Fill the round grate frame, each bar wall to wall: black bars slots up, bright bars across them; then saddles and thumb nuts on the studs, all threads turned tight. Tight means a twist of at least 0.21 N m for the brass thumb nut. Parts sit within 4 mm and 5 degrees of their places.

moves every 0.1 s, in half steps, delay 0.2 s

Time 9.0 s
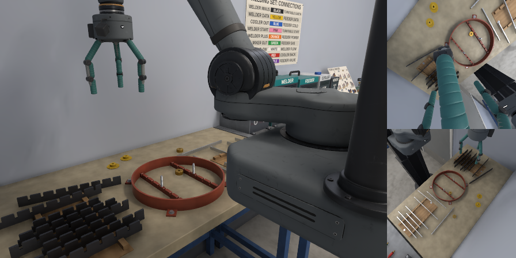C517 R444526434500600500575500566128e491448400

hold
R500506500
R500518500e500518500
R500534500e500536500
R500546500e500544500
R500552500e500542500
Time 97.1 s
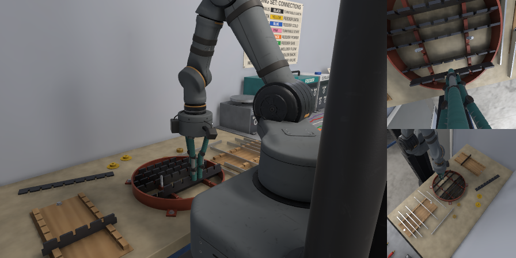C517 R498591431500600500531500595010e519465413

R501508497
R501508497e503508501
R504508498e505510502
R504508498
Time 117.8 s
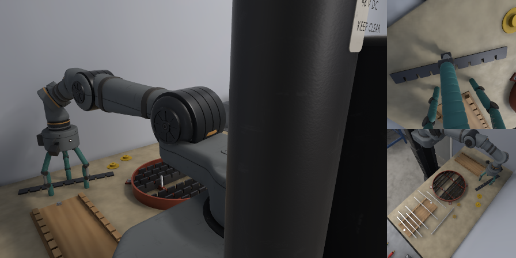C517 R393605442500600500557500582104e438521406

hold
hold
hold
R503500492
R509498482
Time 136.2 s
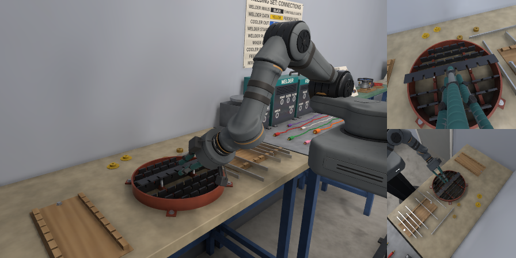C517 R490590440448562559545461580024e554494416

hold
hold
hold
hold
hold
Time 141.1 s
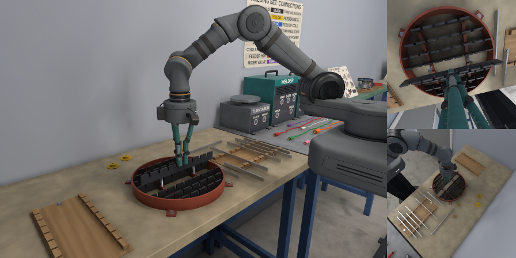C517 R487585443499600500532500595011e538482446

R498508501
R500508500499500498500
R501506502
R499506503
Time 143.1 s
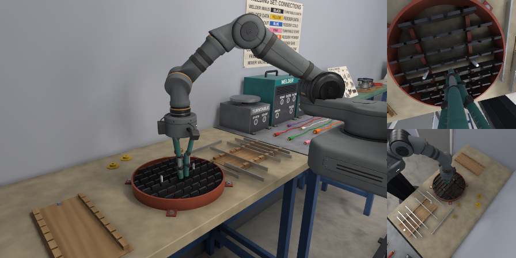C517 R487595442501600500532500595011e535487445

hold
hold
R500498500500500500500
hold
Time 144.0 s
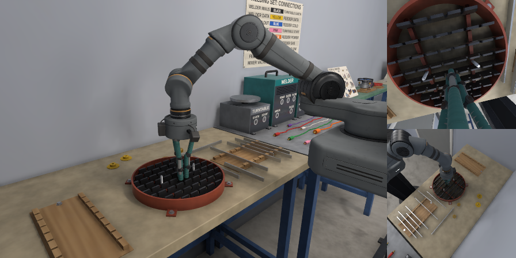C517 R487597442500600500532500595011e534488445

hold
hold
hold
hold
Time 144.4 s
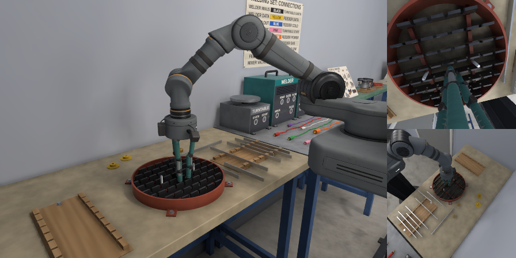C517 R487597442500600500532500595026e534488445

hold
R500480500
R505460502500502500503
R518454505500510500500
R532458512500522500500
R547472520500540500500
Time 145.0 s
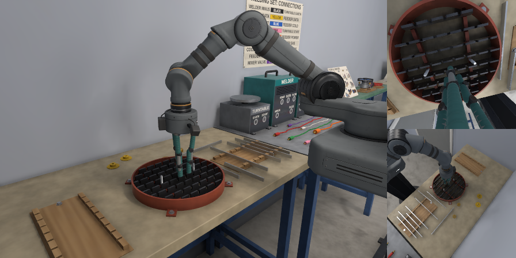C517 R488591443500600500533500594027e536485446

R559488523500552500500
R566496524500556500500
R569500525500558500500
R570500527500558500500
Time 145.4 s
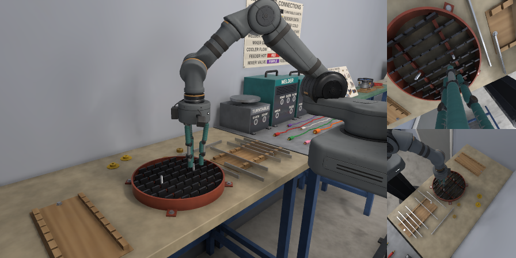C517 R499586447499600500561500579029e545478449

R570500527500558500500
R570500527500558500500
R570500527499558498500
R570500527499556498500
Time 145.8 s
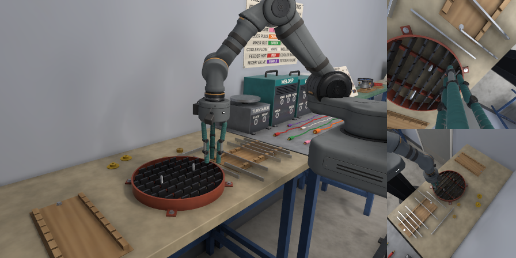C517 R515586453498600501590501544029e557472453

R570500527500556500500
R569500525500558500500
R566504524500556500500
R554518521500546500500
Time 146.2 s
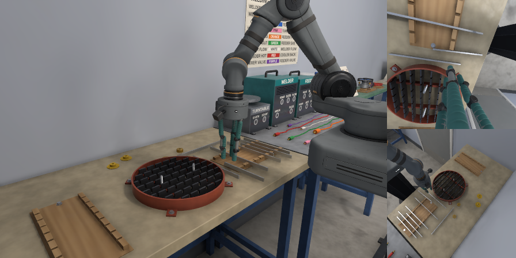C517 R530586459498600501600502502029e568467457

R541534516500534500500
R522538510499518498500
R506534504
R501520502
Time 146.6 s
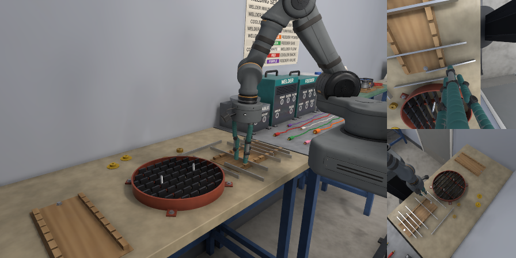C517 R542591463498600501595502470029e573466460

R500506500
hold
hold
hold
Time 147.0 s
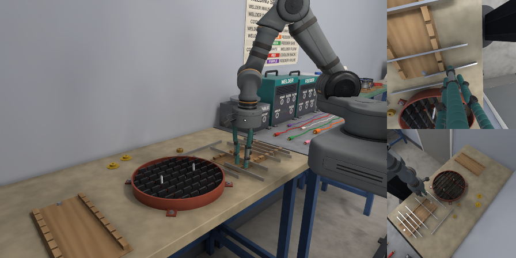C517 R542595463498600501595502470029e570469460

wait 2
R498514501500498500500
R496528502500496500500
R496530502500496500500
R496524502
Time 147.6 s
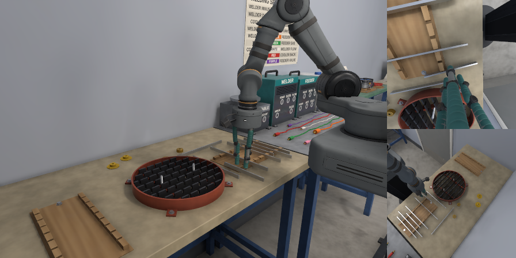C517 R541596463498600501596502471029e569469460

R500512500
hold
R500500500
R498500501500500500471
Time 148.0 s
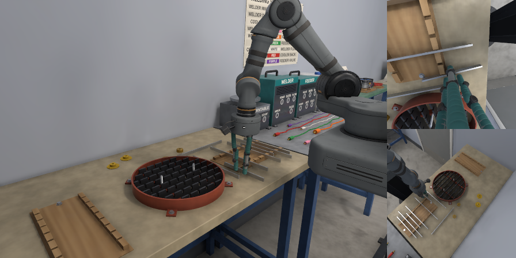C517 R541601464499600501596502472029e564473461

hold
R500500500
hold
hold
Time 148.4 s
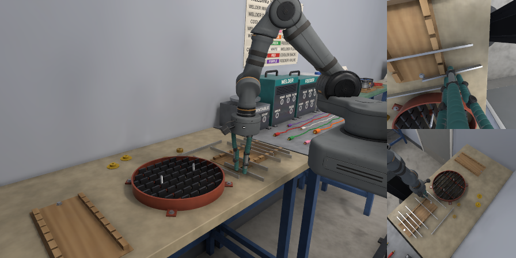C517 R541601464498600501596502472021e564473461

hold
hold
hold
hold
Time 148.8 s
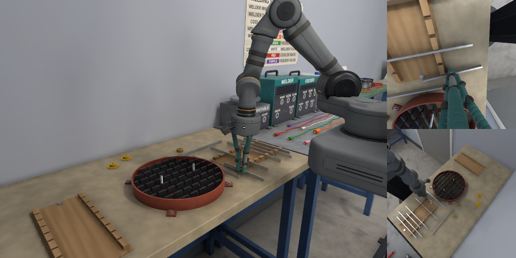C517 R541601464498600501596502472011e564473461

hold
R500478500
R498454501
R491432500
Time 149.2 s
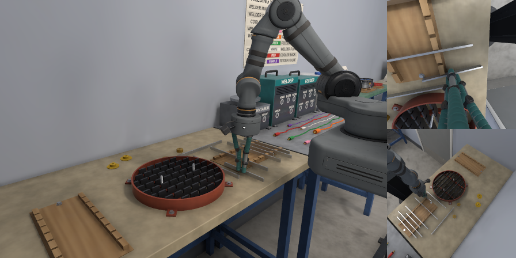C517 R541601464499600501596502472010e564473461

R474424501
R442450503
R411482504499504498500
R398500504
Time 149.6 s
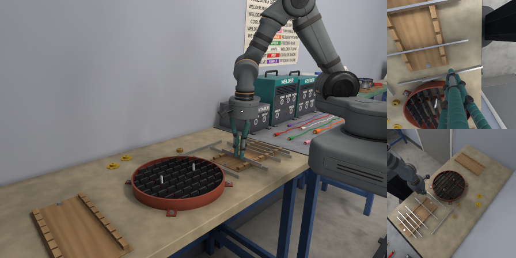C517 R537586464498600501596503472010e573465460

R399502505500504500500
R410504505
R422510503501502502500
R446520503501502502500
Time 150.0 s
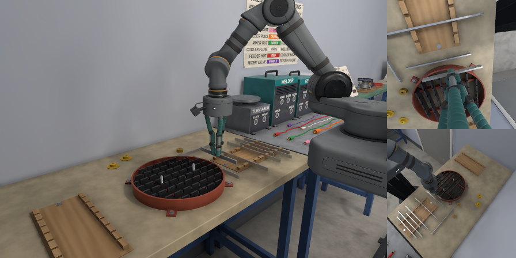C517 R515585465500600500595500469010e560471460

R475526503
R494516501
R500504500
hold
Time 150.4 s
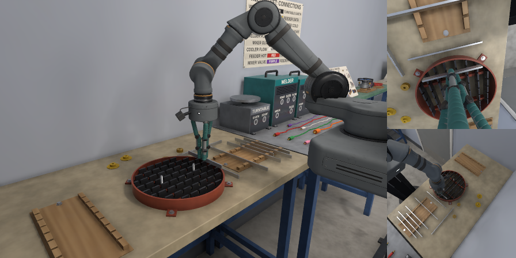C517 R505590465500600500595500468010e550477460

hold
hold
hold
hold
R500502500
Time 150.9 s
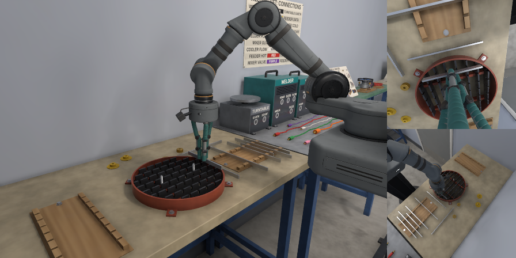C517 R506590465500600500595500468010e549477460

R499504503503500501500
R497506504504500503500
R498508501
R500508500e504508503
R500508500
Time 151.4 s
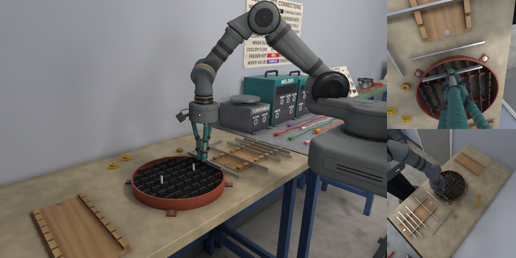C517 R505591466499600501595501468010e549477460

R502506499
R503506496
R503504496
R502506499499500498500
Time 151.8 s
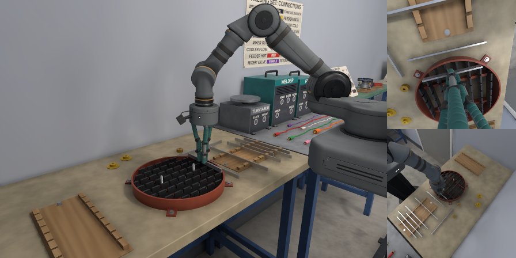C517 R505593466498600502595502468010e549479460

R500506500496500497500
R498506501496500497500
R498504501
R498502501
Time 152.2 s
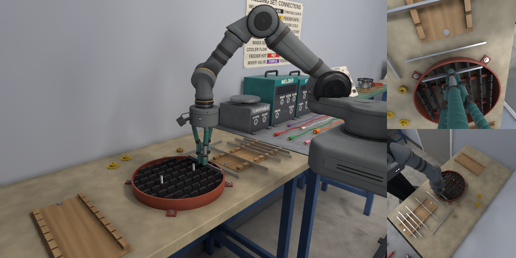C517 R506594465499600501595501468010e548480460

hold
hold
R500500500500500500510
hold
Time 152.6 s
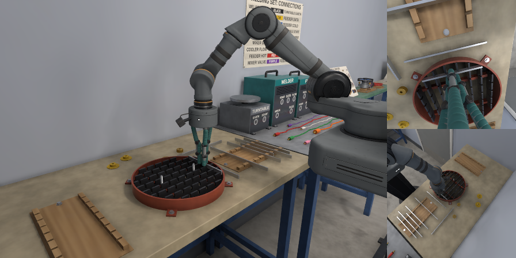C517 R505595466500600500595500468010e548481461

hold
hold
hold
hold
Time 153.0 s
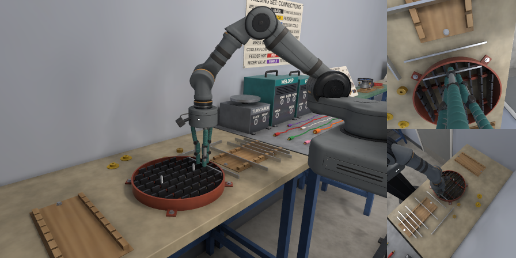C517 R505595466500600500595500468020e548481461

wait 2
R501482502
R505462506
R524458524
R544468541
R546498547
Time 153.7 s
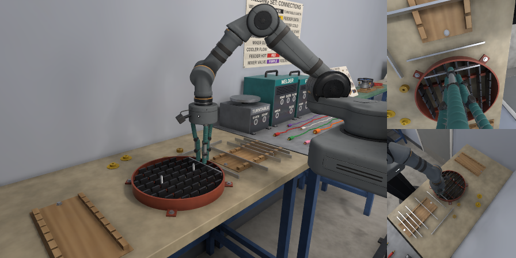C517 R506591466500600500595500468020e550478461

R538526539
R524536522
R508532507
R500518500
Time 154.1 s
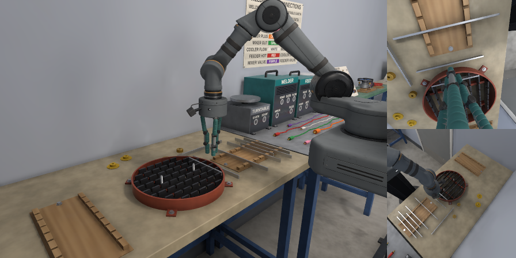C517 R515590475500600500595500468020e557475466

hold
hold
hold
hold
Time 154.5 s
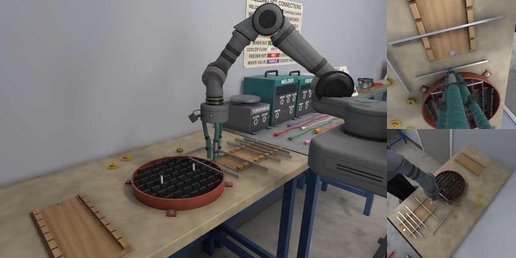C517 R516594476500600500595500468020e555478467

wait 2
R500518500
R500536500
R500540500
R500530500
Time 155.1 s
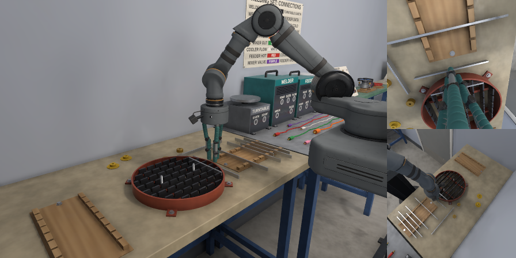C517 R516597476500600500595500468020e554478467

R500516500
hold
hold
R500500500500500500480
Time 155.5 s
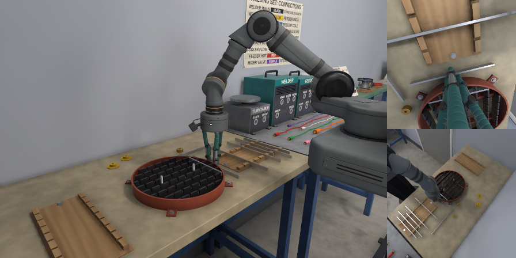C517 R516602476500600500595500468020e551482468

hold
hold
hold
hold
hold
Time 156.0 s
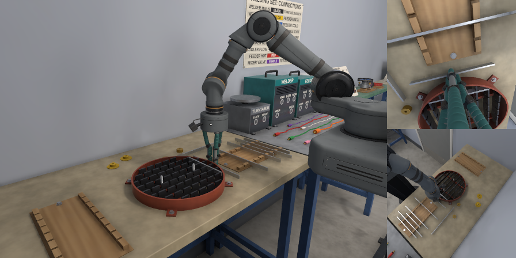C517 R516602476500600500595500468012e551482468

hold
hold
R500478500
R499452498
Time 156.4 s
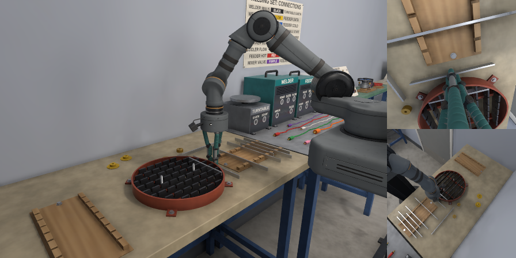C517 R516602476500600500595500468011e551482468

R495428494
R487420486
R463444464
R440478442502500499500
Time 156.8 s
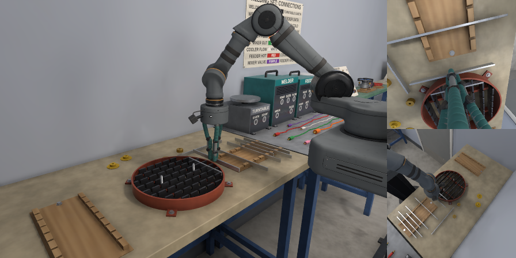C517 R515593476500600500595500468010e555477467

R433500436
R440510442
R465518463
R485524483
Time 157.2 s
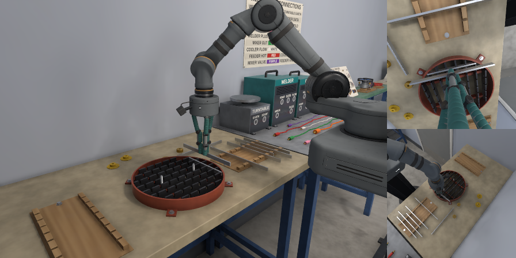C517 R504586465501600500595499468010e550476459

R494516496
hold
hold
hold
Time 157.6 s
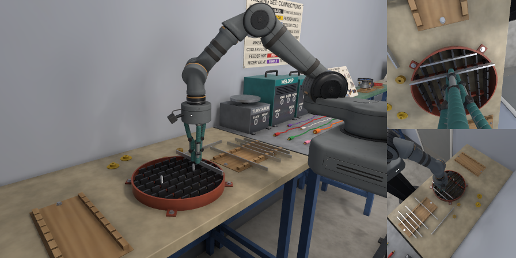C517 R499590460500600501595500468010e545479456

hold
R500500500
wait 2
R500500500
R501504502501500502500
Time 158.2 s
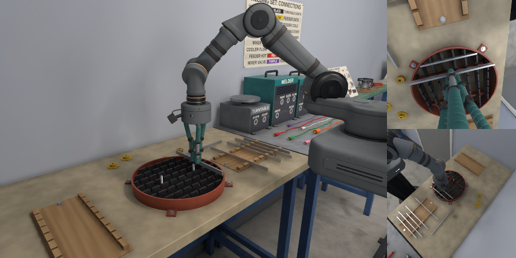C517 R499590460500600500595500468010e545479456

R499508503504500503500
R498508501504500503500
R500508500
R501508502
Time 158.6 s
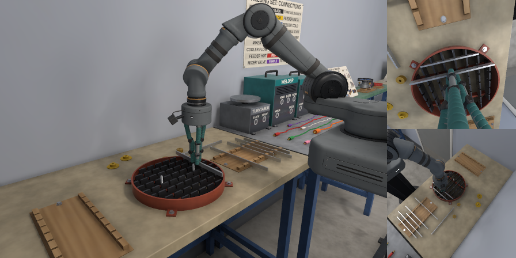C517 R499591460499600502595502468010e545479456

R500508500
R502506499
R503506496
hold
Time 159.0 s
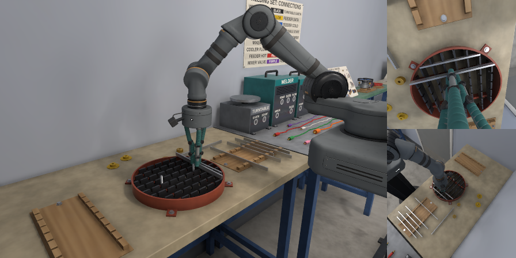C517 R499593460498600502595502468010e544480456

R502504499497500499500
R500506500496500497500
R499506503496500497500
hold
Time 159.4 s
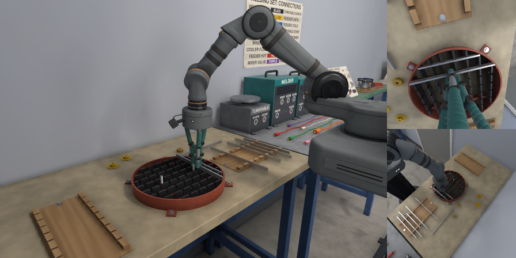C517 R500594460498600502595502468010e544481456

hold
R500498500
hold
R500500500500500500510
hold
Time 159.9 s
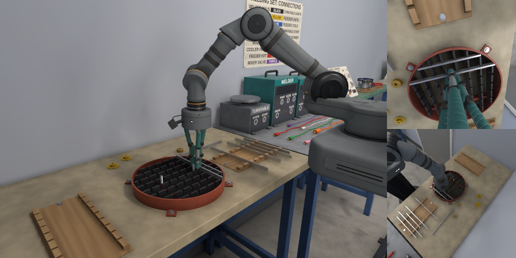C517 R499595460500600500595500468010e543482457

hold
hold
hold
hold
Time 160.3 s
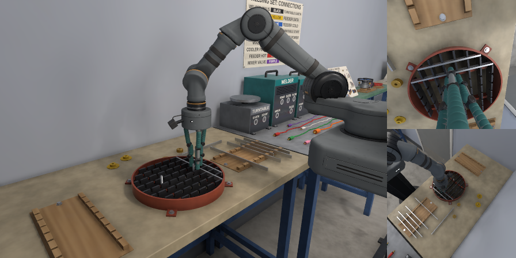C517 R499595460500600500595500468021e543482457

R502478504
R502456510500496500507
R505456529500480500500
R507468548499464498500
R511486566499454498500
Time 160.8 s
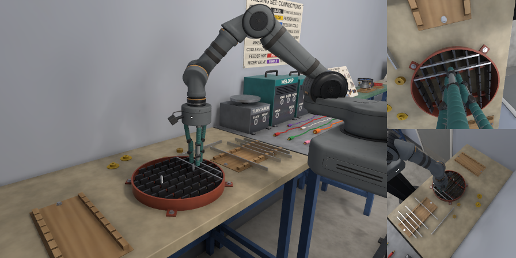C517 R500590461499600500595501469021e545479457

R511496576500446500500
R513500580500444500500
R513500580500444500500
R513502580500444500500
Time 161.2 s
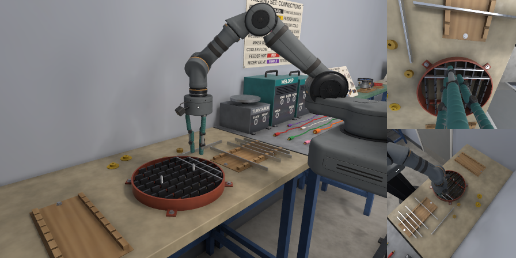C517 R501586474500600500600500503028e549478464

R512500578500444500500
R513500580502444499500
R513500580503444501500
R513502580500444500500
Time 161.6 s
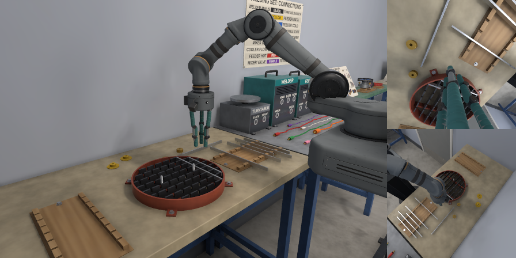C517 R504586492500600499589500545028e551481474

R511500581500444500500
R511502581500444500500
R513506576501446502500
R511520561501454502500
